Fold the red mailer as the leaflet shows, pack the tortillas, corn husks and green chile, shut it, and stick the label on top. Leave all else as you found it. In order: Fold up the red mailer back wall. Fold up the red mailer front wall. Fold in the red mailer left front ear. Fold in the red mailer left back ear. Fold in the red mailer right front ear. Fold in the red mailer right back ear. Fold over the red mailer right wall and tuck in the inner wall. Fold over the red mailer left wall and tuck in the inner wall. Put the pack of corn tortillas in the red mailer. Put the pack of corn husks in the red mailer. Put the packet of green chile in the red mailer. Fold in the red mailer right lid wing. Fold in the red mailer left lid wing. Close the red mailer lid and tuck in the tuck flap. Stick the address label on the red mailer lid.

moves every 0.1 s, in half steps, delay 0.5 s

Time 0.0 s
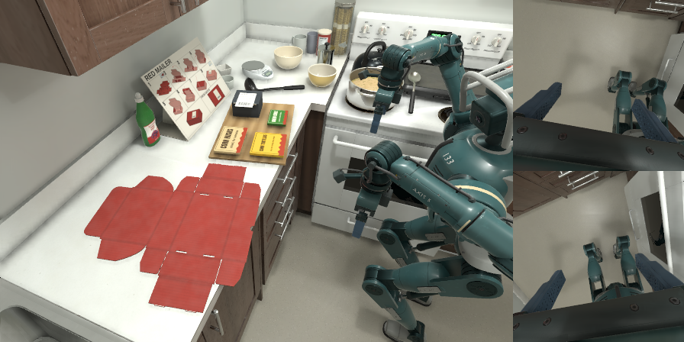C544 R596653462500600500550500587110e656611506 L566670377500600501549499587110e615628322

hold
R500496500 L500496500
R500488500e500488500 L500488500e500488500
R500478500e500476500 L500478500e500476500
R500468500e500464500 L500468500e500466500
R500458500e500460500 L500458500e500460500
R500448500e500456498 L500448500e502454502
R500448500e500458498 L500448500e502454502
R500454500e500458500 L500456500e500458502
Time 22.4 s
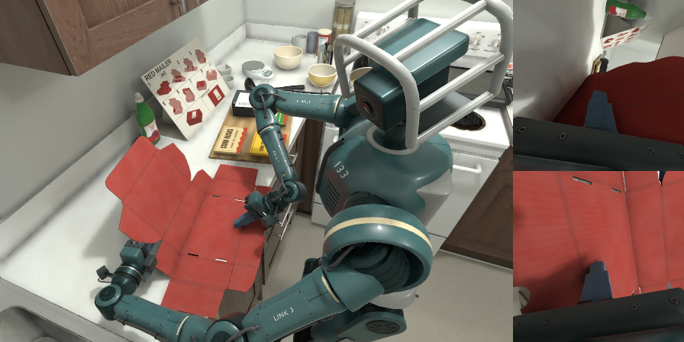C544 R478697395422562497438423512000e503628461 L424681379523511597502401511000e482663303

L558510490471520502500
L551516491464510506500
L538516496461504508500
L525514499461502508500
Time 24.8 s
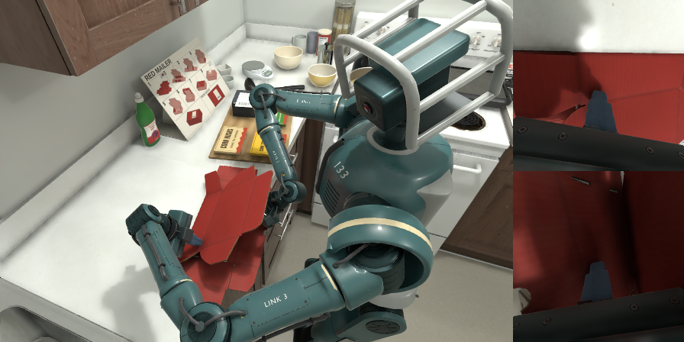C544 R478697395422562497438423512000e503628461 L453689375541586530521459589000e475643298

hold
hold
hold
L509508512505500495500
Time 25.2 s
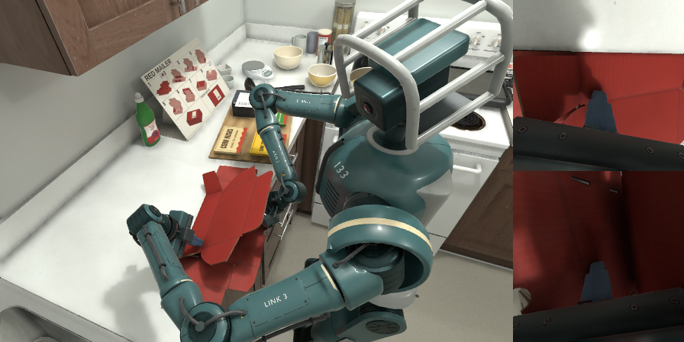C544 R478697395422562497438423512000e503628461 L453690375541586530521459589000e475643298

L502494511515502489500
L493478511527506481500
L486474507533506479500
L481478502537504482500
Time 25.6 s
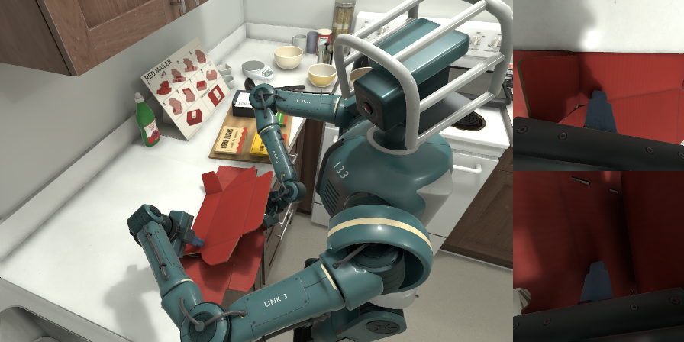C544 R478697395422562497438423512000e503628461 L453690375541586530521459589000e475643298

L478482499537504484500
L478484497536504486500
L480486498536504488500
L479486495538502488500
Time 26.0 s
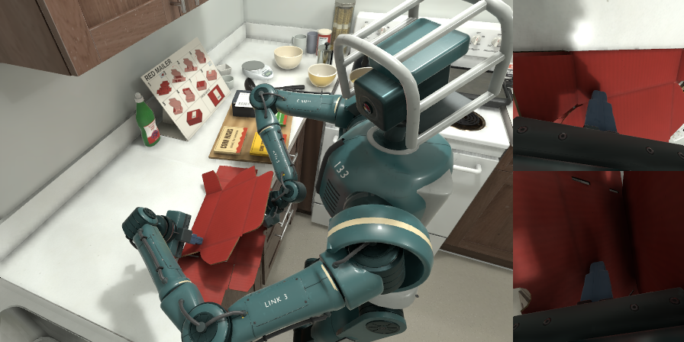C544 R478697395422562497438423512000e503628461 L453688376547580536520450584000e475645299

L476486497537500490500
R504516501 L472486498535500491500
R502496500 L459484499535500491500
R503472503498502491540 L448484496532496493500
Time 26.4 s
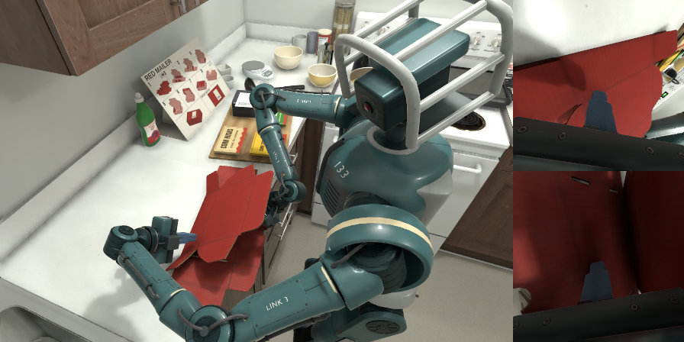C544 R478697395422562497438423512000e503628461 L450683376556565551516430570000e476649300

R510464509500506484540e507462516 L443488487523488499500
R520470513501508476540e507456514 L444494477511482505500
R526478512501510469540e509464514 L446498457498476510500
R532480511501512469540 L454502442489472514500
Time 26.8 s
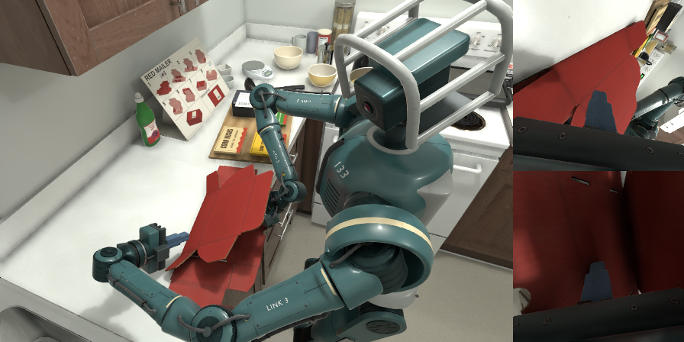C544 R478697395422563497438423512000e503628461 L445680375562542567511412546000e477653303

R544482506503510468539 L462502432482470516500
R554480504505508468500 L466502431478474517500
R561480504505506468500 L472498432474480517500e516476428
R557482503503506470500 L481496438472484516500e517470432
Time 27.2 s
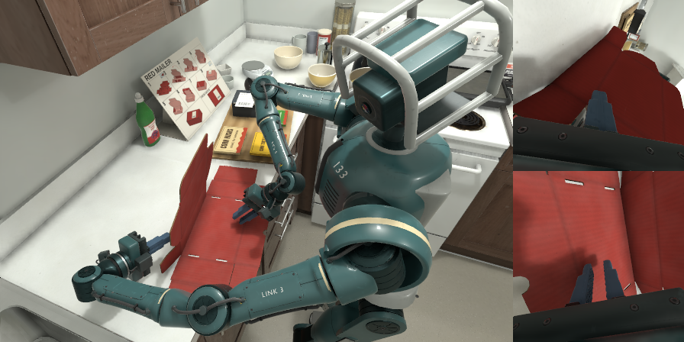C544 R480692397429571500430430514022e504621464 L433677372557528577507405530000e474650312

R534490502502504482500 L513500452472486516500
R512496501 L546502467474490515500
L567504476474492515500
L570502479474492515500
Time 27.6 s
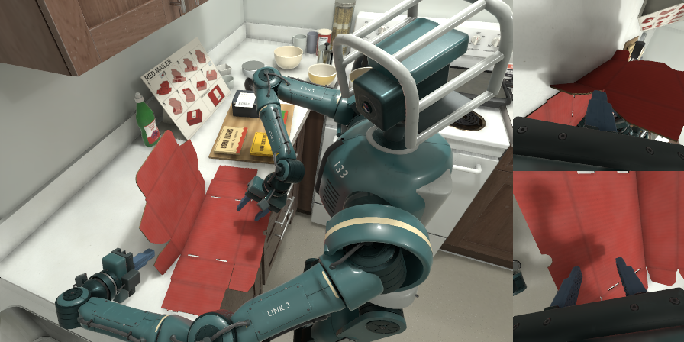C544 R489687398448585506417448519058e506616466 L424677358537543583510410542000e477649297

R500502500 L570504489476492515500
L565508502477492513500
L557514529479494512500
L551520557484496509500
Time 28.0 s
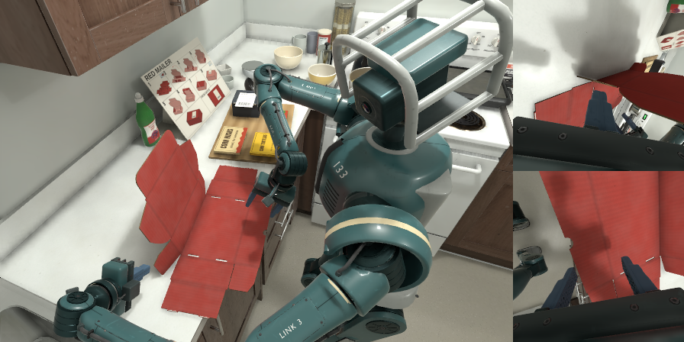C544 R497684399460591509411459520070e506614466 L427677348522563575514422561000e484644279

L545524574488498506500
L538524576490500506500e470506534
L523516554
L509506523498500502500
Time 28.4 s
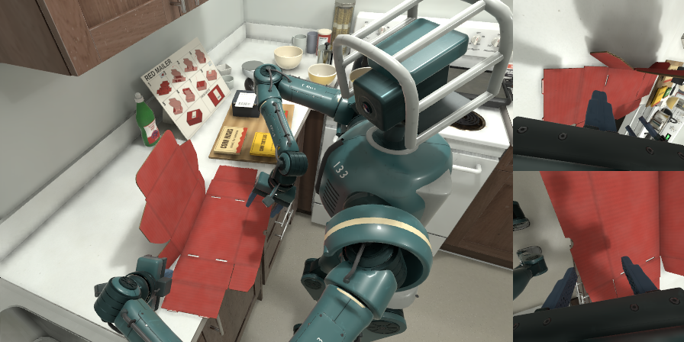C544 R497684399460591509411459520070e506614465 L439678345511576564517435574000e495640265

hold
hold
L507520530498498500500
L517542561496496501500
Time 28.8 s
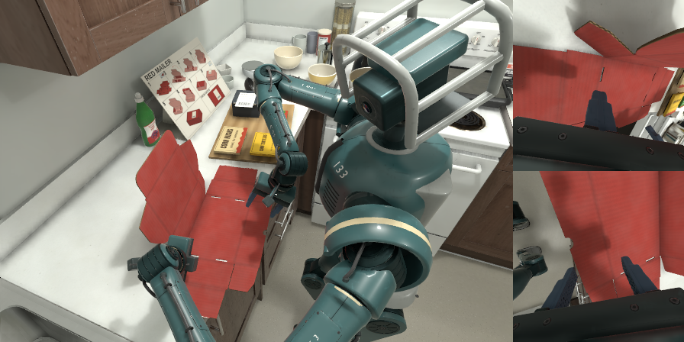C544 R497684399460591509411459520070e506614465 L450682357505583555518445582000e492641269

R502500500500496500500 L522552577496496501500
R506506501500494500500 L519550570498496502500
R510532500501496504500 L513550542
R511560498502498511500 L505546513
